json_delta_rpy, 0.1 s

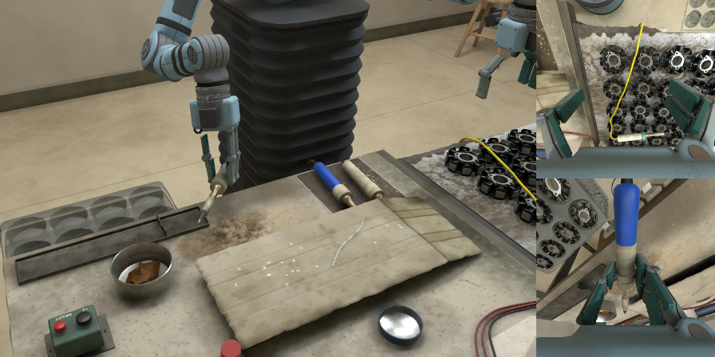R 408 -356 70, 30 -6 -95, 60 79 14, 30. L 553 212 186, 0 0 -100, 0 100 0, 120. Camera 1188 -651 627, -73 37 -57, 45 89 0

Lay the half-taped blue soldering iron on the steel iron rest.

{"right": {"position": {"x": 2.5, "y": -15.3, "z": -0.2}, "rotation": {"roll": 0.5, "pitch": 0.7, "yaw": -4.2}, "grip": 0.12}}
